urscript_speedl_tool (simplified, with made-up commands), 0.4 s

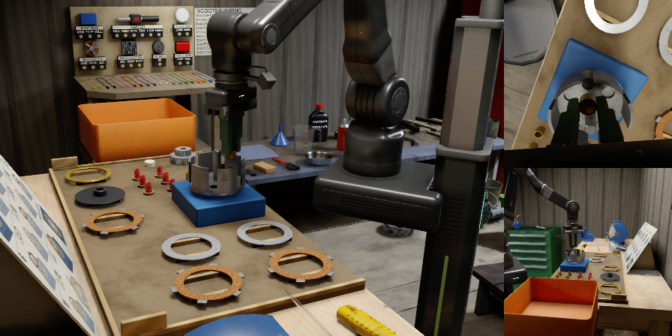R -36 325 1086, 0 100 0, -57 0 -82, 19. Base. Camera 1357, 1 32 95, 100 -2 0

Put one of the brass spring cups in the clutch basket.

speedl(in_tool([-0.001, 0.001, 0.011, 0.00, 0.05, 0.00]), a=5)
rq_move(233)
set_base([0.000, 0.000, 0.000])
